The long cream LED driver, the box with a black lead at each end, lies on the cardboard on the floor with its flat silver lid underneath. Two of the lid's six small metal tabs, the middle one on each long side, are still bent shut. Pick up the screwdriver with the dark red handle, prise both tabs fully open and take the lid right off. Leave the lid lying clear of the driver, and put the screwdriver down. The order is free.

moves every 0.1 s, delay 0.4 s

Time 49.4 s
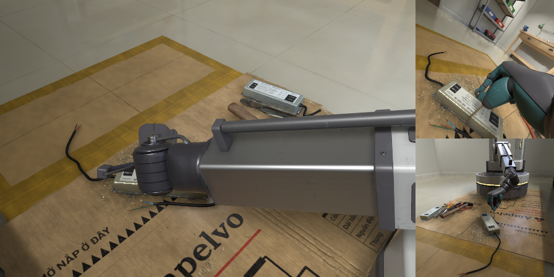C543 R464627378486594531493468594000t526539620i521548618m505539611r491529593l483531559e499580328

R507516509495518503500r500498494
R506513507495518503500m500495496r500497495
R506514506496514502500m500494494r501496497
R505514505497510502500
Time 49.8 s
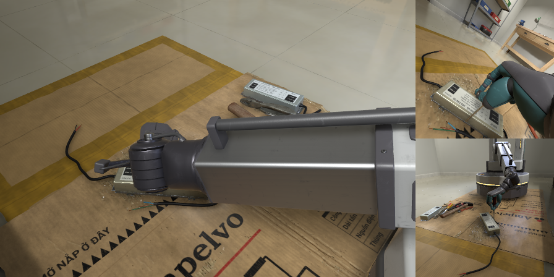C543 R466627379487595530506471595000t525539620i521548618m505539611r491530593l483531559e495580330

R504513505498506501500m500494493r501499503
R503513504m500494494r501501504
Rr502502505
hold
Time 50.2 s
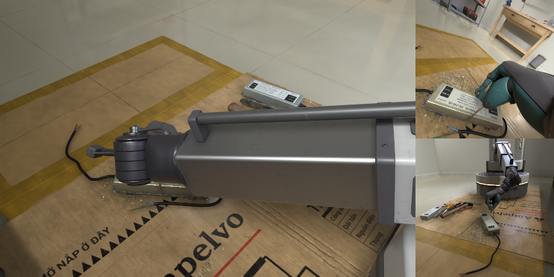C543 R468627380491596528527476593000t526540619i521549618m505536610r491529590l483531559e490579332

R502514503498500501500r501503504
R502514503495503501500
R502515503493507501500
R503517503491511501500
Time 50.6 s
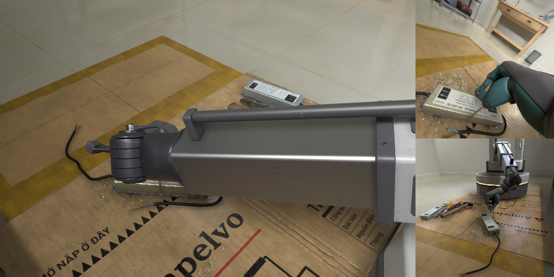C543 R468627380492596528531476592000t526541619i521549618m505536609r492529592l483531559e490579332

R504518501490514501500
R505517501490516500500r498497497
R505517501491517499500r498495493
R504516501492517499500r498493489
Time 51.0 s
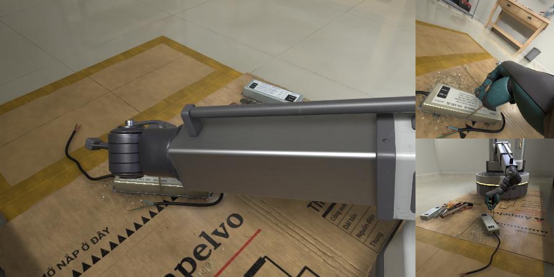C543 R469628380493597523536481591000t527541619i521549618m505538610r492530593l483531559e487577334

R504515501493516498500r497495490
R504515501494513498500r499497493
R503515501495509498500r501500499
R503515501495505499500
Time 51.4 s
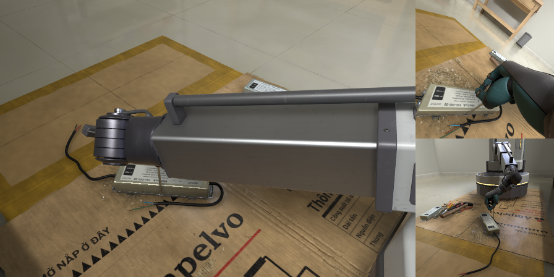C543 R470629380498599516556488582000t526542619i521550618m505539611r490528591l483531559e480576339

hold
R502515502r502505509
Rr502509512
Ri499501501r501510513
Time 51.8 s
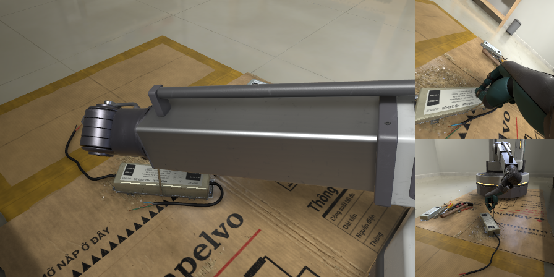C543 R471629379501599512568491573000t526541619i521550618m505540612r489525585l483531559e477576342

Ri499516504r499510511
Rr499502503
Ri500513502r500496496
Ri501514501r500492492
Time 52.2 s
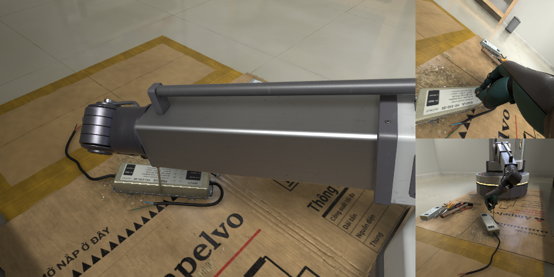C543 R471629379500599512568491573000t526541619i521550618m505540612r492532594l483531559e477576342

Ri501512501r500494493
hold
Rr500498497
hold
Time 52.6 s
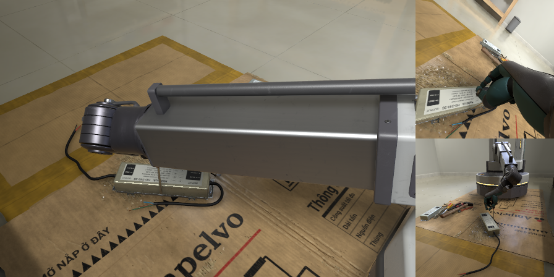C543 R471629379500599512568492573000t527545617i520566622m505540612r491534598l483531559e477576342

hold
Rt493509499m500493492
Rt494511498r500499498
Rr501499497
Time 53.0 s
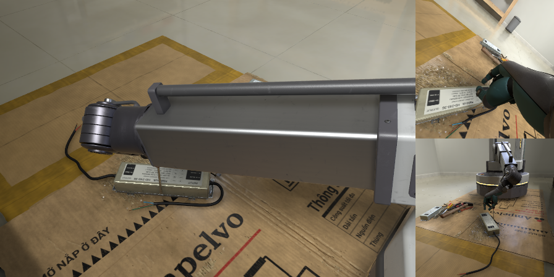C543 R471629379500599511568492573002t526542619i521577623m505541612r491529592l483531559e477576342

Rr501498497
Rm500493492r501498497
hold
Rr500498497
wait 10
R503515501497505497500
R503515501497509497500
R504515501496514498500
R505515500496517498500
R505515500495519497500
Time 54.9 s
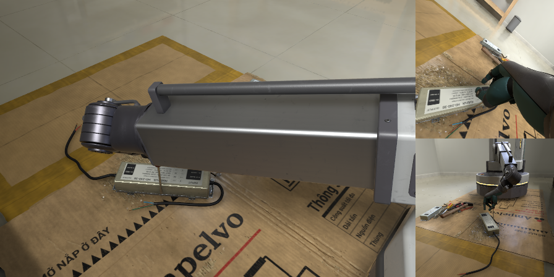C543 R471629379500599511570492571001t526543619i521577623m505541611r491529591l483531559e477575343

R504515500495518497500
R500501500500498500500
hold
hold
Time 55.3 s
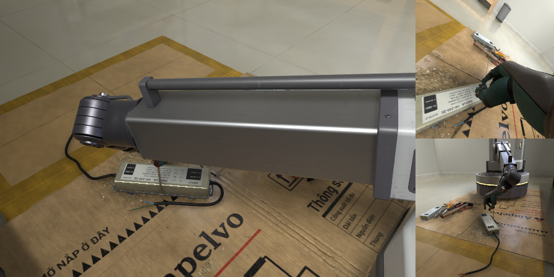C543 R472629378502600508583494555002t526542619i521577623m505542611r491529591l483531559e472575347

hold
R500501500
hold
R499501500500496499500
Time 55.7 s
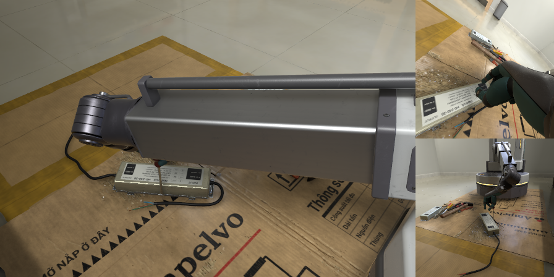C543 R472629379501600509582494557002t526543619i521577623m505542611r491529591l483531559e473575346

R498500501500492498500
R496500500501488498500
R494500500502485497500
R494500500502483497500
R495500500501483498500
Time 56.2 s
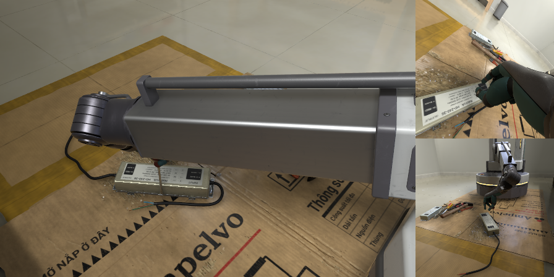C543 R472629379502600510580493560001t526543619i521577623m505542612r491529591l483531559e473575345

R496501500500483499500t494512496m500492492r500500501
R497502500500483500500t494511497
R498502501500482501500r501500501
R498502501499482501500t494511497m500493492r501500500
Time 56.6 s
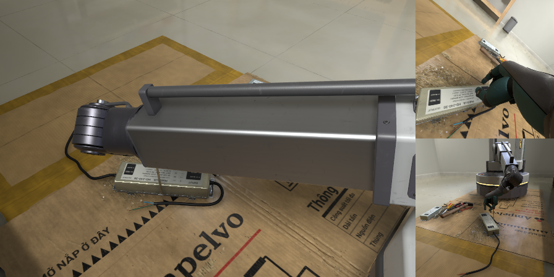C543 R469629379503599512565489575001t526544619i521577623m505542612r491529592l483531559e476576341

R498503501499483500500r501501499
R497503501499484501500t493510497r501501498
R498503501500486501500
R498503500500490501500
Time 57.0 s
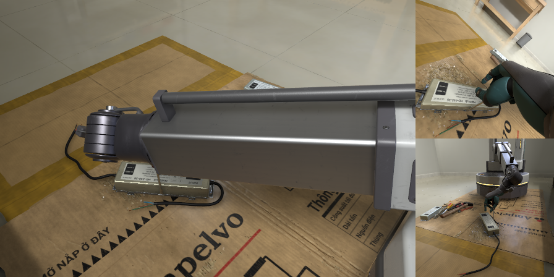C543 R468630379500599512545489589001t526544620i521577623m505543611r491529592l483531559e482576338

R499503500500494501500r499500500
Rt492508498
Rm500492492
Rr501500499
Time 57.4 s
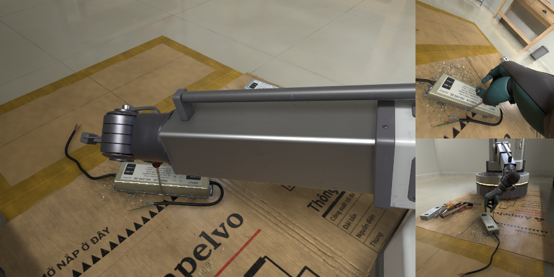C543 R467630379498599510526491596000t526546620i521577623m505543611r491529592l483531559e487575338

Rt493509497m500493492r502500498
R500501499501496501500t493510497r503500498
R501499498502493501500
R499499499501489501500r500500499
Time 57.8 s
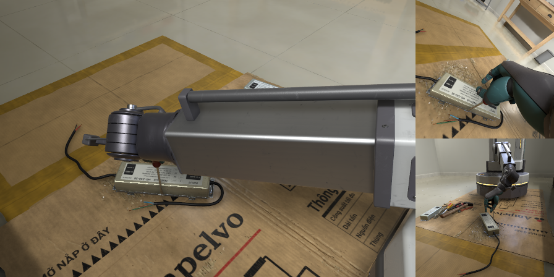C543 R467629379497599510523491597000t525546621i521577623m505544610r490529592l483531559e488575338

R497500500500485501500m500493493
R496501500500482501500t492508497r499499497
R497503499500481501500t491507498r500499496
R498504500499484501500m500494493r502500496
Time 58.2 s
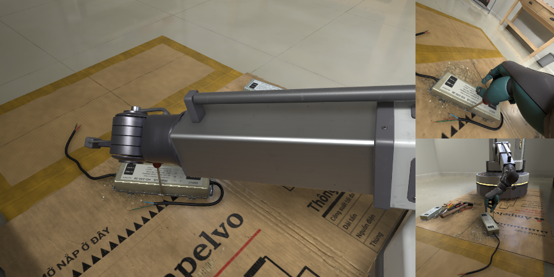C543 R467629379496599510515491598000t525548621i521577623m505544610r491529593l483531559e491575337

R499505500499488501500r503501496
R500505500499493501500
Rr501500500
Rm500494493
